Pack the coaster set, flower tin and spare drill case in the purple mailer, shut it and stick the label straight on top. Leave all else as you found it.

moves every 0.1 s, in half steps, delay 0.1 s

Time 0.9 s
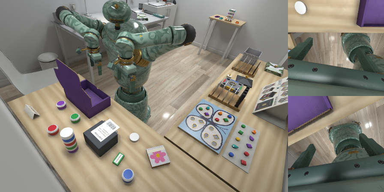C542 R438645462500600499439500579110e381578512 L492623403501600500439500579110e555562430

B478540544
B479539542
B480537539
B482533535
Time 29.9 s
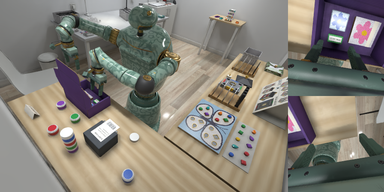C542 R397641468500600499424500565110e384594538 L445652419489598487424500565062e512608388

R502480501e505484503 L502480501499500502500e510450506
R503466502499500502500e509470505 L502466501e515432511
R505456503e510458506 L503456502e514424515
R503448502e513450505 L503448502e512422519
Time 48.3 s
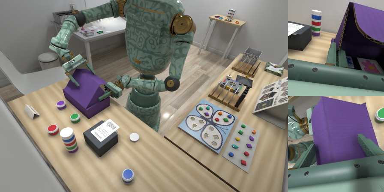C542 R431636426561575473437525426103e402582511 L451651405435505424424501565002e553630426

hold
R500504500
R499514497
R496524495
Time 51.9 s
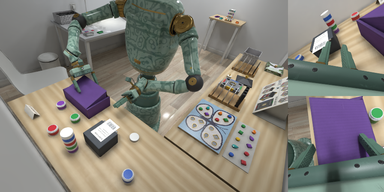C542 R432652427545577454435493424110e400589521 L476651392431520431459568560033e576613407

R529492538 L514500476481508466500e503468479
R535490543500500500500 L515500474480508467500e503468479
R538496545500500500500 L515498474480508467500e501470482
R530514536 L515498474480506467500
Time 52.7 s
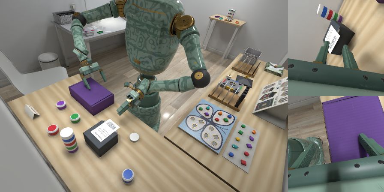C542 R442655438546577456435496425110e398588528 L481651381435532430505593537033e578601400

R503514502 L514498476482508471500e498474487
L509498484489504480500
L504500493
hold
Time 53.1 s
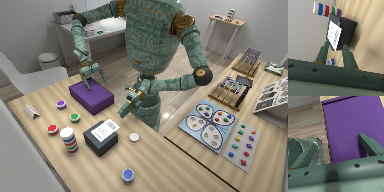C542 R442656439546577455435495425110e398589528 L484651378438535430523594527033e578596398

L500500500500500500500
R503508502 L497500498500500500497
R503488502e497484494 L487510486
R497466501 L479520472500500500496
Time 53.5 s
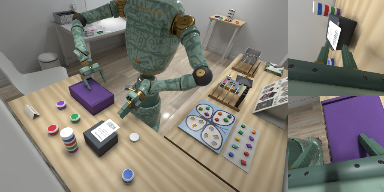C542 R442656439546577455435495425110e398589528 L483652377438536430523593527030e578596398

R464452491 L479520469
R430458485503500499466 L478512474500500500496
R412466481 L478504474
R407474481500500500460 L479502476500500500478
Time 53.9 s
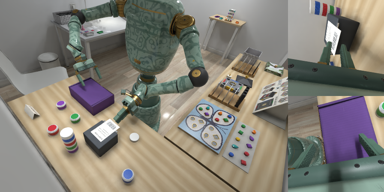C542 R432648437546578457435497424093e396584529 L479655371438535430523594527022e573597397

R407482481498500499460 L490502485
R414486480500500500460 L496498495
R444494486500500500460 L499494497
L502482501
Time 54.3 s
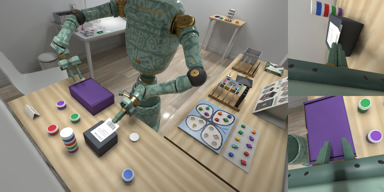C542 R414644433547577457435498424015e397584527 L477654369438535429523594526000e571597397

L504460505
L506442513e515472490
L495444529e502480492
L478456545499500502500e485498498
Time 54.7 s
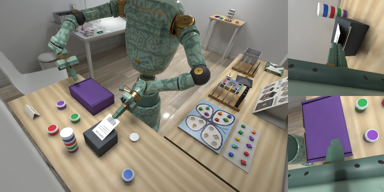C542 R413644433547577457435497424000e397584526 L477646370438535429523594527000e574594396

L458468568496500502500e461520503
L447478583496500502500e444536509
L442486591496500502500e433546517
L441488590e429548523
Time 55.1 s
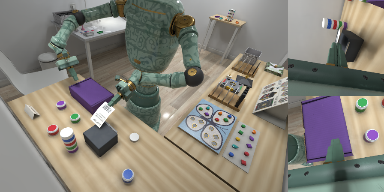C542 R413644433547577457435497424000e397585526 L469640385438533429522594525000e567596396

L441494593498500503500e426552531
L443498594498500503500e424552539
L443498594496500502500e425552546
L443500594e425550554
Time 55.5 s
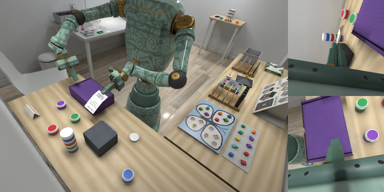C542 R413644433547577457435497424000e397584526 L457638404438531428520595523000e552607403

L443500594496500502500e427546559
L443500594e428540565
L443502594498502503500e429534570
L447502587498502503500e437526570
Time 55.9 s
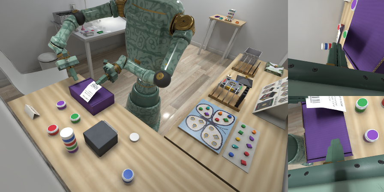C542 R413644433547577457435497424000e397584526 L445639424437529428519596522000e536617415

L467500557e461514544
hold
hold
hold
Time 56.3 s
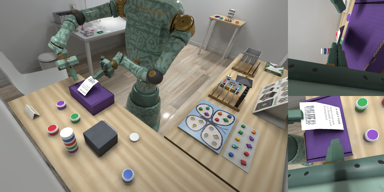C542 R413644433547577457435497424000e397584526 L439639434437527428518596521000e527620425

hold
hold
R499498502
hold
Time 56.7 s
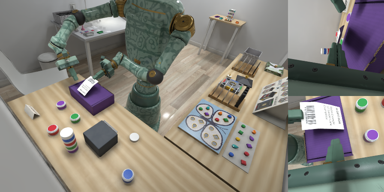C542 R413644433547577457435497424000e397584526 L439639434436527428518596521000e528620425

hold
hold
L513518510
R506500497 L524538518
R534510473e509500473 L522546517502500497500
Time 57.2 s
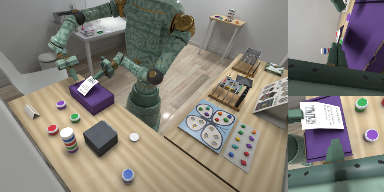C542 R413644433547577457435497424000e397584526 L440640434436527428518596521000e528621425

R563520446500502500500 L512540511505500496500
R578526432 L509538508509500492500
R576530436500502500500 L508534507513500489500
R548532461 L506524506514500487500
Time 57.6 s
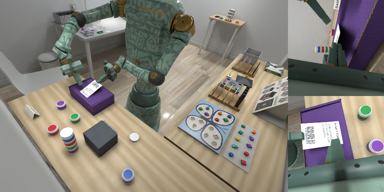C542 R423647424547577457434498425000e400586517 L443649437437532429521595524000e531624428

R519536488 L503516506514500487500
R502532501 L502508504509500492500
R500524500
R500518500
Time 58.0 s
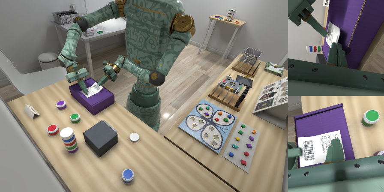C542 R430654418547577456434498425000e405591512 L444653438440543432528590532000e531625428

R500518500 L502498501500500500510
R499520502502502501500
hold
hold
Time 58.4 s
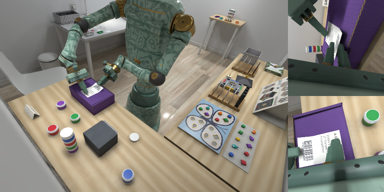C542 R430655418547576455433497425000e405592512 L444653438440543432528590533010e531624428

L502498504
L509494512e500504504
L525488521e510510506
L543482506
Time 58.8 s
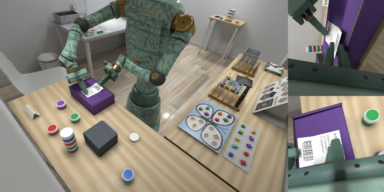C542 R430655418547576455433497426000e405592512 L445653439440543432528590533010e532625428

R500516500 L558476480500498500510
R500504500e498490496 L561470459500488500500
R504490505 L560468452500476500510
R523490527 L559464451498470499500
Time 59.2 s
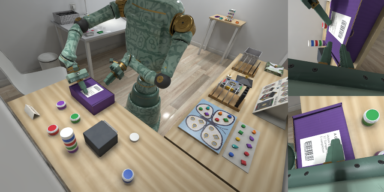C542 R430655418546577456433497426000e405591512 L456648437442544431527590534020e541627426

R542496552 L560462452498468499510e536520518
R535510543 L562462453497468501500e533518519
R513516517 L561464450497468501510e533518523
R502518501 L562466448500468500500e531520527
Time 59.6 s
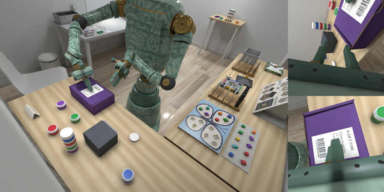C542 R436655426546577456433497426000e401589517 L468640427458543420520590539040e549631429

R498516499 L558468452500470500500e526520531
R498502499 L536480470498480499500e514516524
R502490504 Le504508514
R523490527
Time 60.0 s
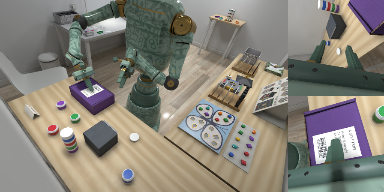C542 R436655426546577456433497426000e401589518 L479634418474543414512590542050e554635434

R541496549
R534510541 L503498502
R513516517
R502518504
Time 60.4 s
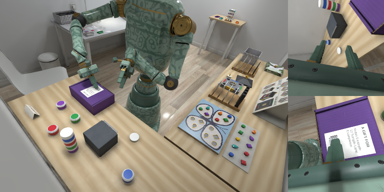C542 R442655432546577456433497426000e399588522 L479634417475543413512590541050e554635434

R500518500
hold
hold
hold
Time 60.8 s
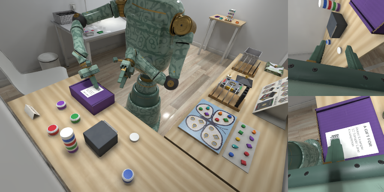C542 R442656433546576455433497426000e399589523 L480634418475543413512590541050e554635434

hold
L498500499
L497500498
L496502495
L498502496
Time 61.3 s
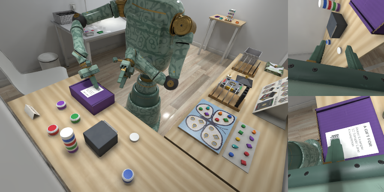C542 R442656433547576455433497426000e399589523 L479634417475543413512590541050e554635434

hold
hold
R500498500
R495476504503498502520e491474499
R478450522
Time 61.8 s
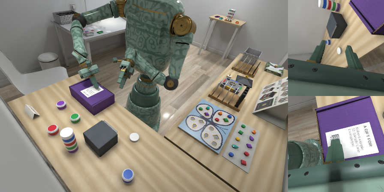C542 R442655433546577456433498426000e399588523 L479634417475543413512590541050e554635434

R458436545499500502531
R446434557
R444436560500500500520
R444436558
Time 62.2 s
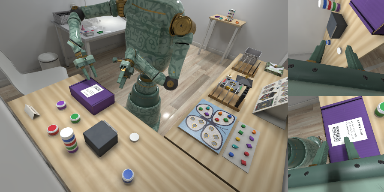C542 R433642442545577455433497426054e395580532 L479634417475543413512590541050e554635434

R448440553
R468460535
hold
R500498500
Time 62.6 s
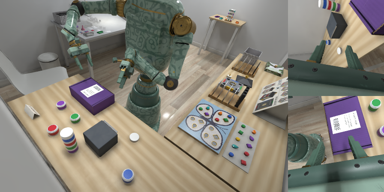C542 R425632451546577456433497426060e392575546 L479634417475543413512590541050e554635434

hold
hold
hold
hold
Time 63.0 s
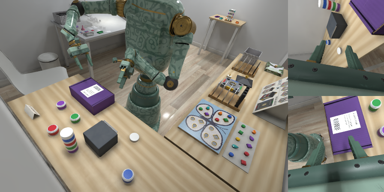C542 R425632451546577456433497426060e392575546 L479634417475543413512590541050e554635434

R500500500
hold
hold
hold
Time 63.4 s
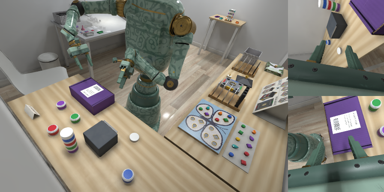C542 R425633451546577456433497426060e392575546 L479634417475543413512590541050e554635434

hold
hold
hold
hold
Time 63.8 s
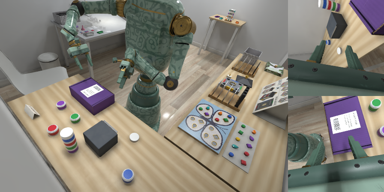C542 R425633451546577456433497426060e392575546 L479634417475543413512590541050e554635434

done
